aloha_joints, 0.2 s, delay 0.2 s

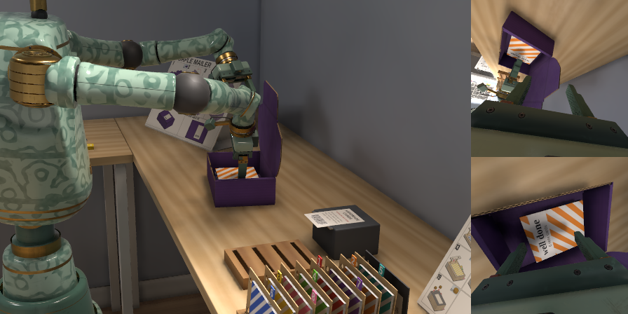R joints 90 10 -104 67 120 -67 76, 548 18 78, 3 33 -94, 9 94 34, 95. L joints 77 45 -61 69 130 -86 -29, 615 239 215, 23 -64 -73, 94 33 1, 70. Torso joints 362. Base. Camera 161 -1582 647, 22 92 -31, 97 -23 1
[1.344, 0.777, -1.056, 1.210, 2.272, -1.501, -0.501, 0.63, 1.574, 0.177, -1.815, 1.164, 2.091, -1.166, 1.328, 0.86, 0.362, 0.000, 0.000, 0.000]

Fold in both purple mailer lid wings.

[1.343, 0.776, -1.056, 1.209, 2.271, -1.500, -0.502, 0.63, 1.698, 0.354, -1.777, 1.373, 2.125, -1.256, 1.131, 0.60, 0.362, 0.000, 0.000, 0.000]
